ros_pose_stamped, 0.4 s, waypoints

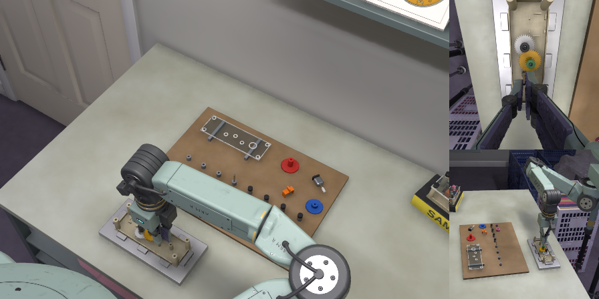R 499 211 72, 0 -1 -100, 99 14 0, 2. Base. Camera 148 -277 1148, 46 40 -80, 66 -75 1
pose: {position: {x: 0.4991, y: 0.2107, z: 0.0719}, orientation: {x: 0.655, y: 0.755, z: -0.003, w: 0.006}}
gripper: {position: 0.0025}
base: {forward: 0.0000, left: 0.0000, turn_left: 0.000}

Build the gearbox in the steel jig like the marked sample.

pose: {position: {x: 0.4991, y: 0.2107, z: 0.0599}, orientation: {x: 0.656, y: 0.755, z: -0.002, w: 0.001}}
gripper: {position: 0.0000}
base: {forward: 0.0002, left: 0.0002, turn_left: 0.000}
